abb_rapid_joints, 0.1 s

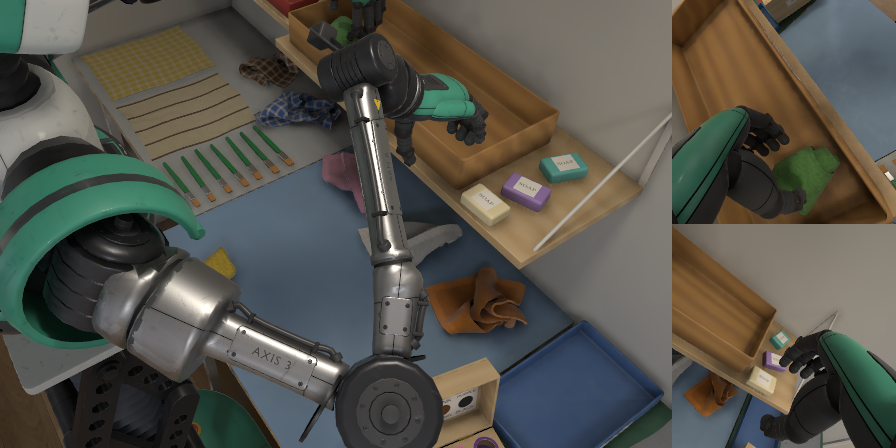R joints 60 58 -35 131 54 -97 52, 440 -202 540, 18 -1 -98, 98 0 18, 60, tips 15 9 124, 21 84 125, 4 84 125, -13 85 121, -27 87 109. L joints 88 21 -66 40 84 -99 -72, 596 221 455, 1 39 -92, 0 92 39, 54, tips 15 -12 124, 21 -82 125, 4 -82 125, -12 -82 122, -28 -84 110. Torso joints 458. Base. Camera -26 -653 1092, 38 55 -75, 83 -56 1
T_ROB_R: MoveAbsJ [59.7,58.4,-35.0,131.1,53.8,-96.6,52.1], vmax, fine, tool0;
T_ROB_R: g_MoveTo 59.9;
T_ROB_R: Set_thumb [15.2,9.4,124.3];
T_ROB_R: Set_index [21.0,84.2,125.2];
T_ROB_R: Set_middle [4.0,84.4,125.1];
T_ROB_R: Set_ring [-12.9,84.5,121.2];
T_ROB_R: Set_little [-27.2,87.2,109.2];
T_ROB_L: MoveAbsJ [88.5,21.2,-65.6,39.6,84.1,-99.1,-72.0], vmax, fine, tool0;
T_ROB_L: g_MoveTo 54.4;
T_ROB_L: Set_thumb [14.7,-12.1,124.2];
T_ROB_L: Set_index [20.9,-81.5,125.4];
T_ROB_L: Set_middle [4.0,-81.5,125.4];
T_ROB_L: Set_ring [-12.4,-81.8,122.0];
T_ROB_L: Set_little [-28.0,-84.4,109.6];
Set_torso [458.4];
Set_base [0.0,0.0,0.0];

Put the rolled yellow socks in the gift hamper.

T_ROB_R: g_MoveTo 59.8;
T_ROB_R: Set_index [20.9,83.9,125.1];
T_ROB_R: Set_middle [4.0,84.8,125.1];
T_ROB_L: MoveAbsJ [90.7,21.1,-64.8,39.6,84.1,-101.7,-71.1], vmax, fine, tool0;
T_ROB_L: g_MoveTo 54.6;
T_ROB_L: Set_thumb [14.8,-12.6,124.3];
T_ROB_L: Set_index [20.9,-81.7,125.4];
T_ROB_L: Set_middle [4.0,-81.1,125.4];
T_ROB_L: Set_ring [-12.4,-82.1,122.0];
T_ROB_L: Set_little [-27.9,-84.4,109.6];
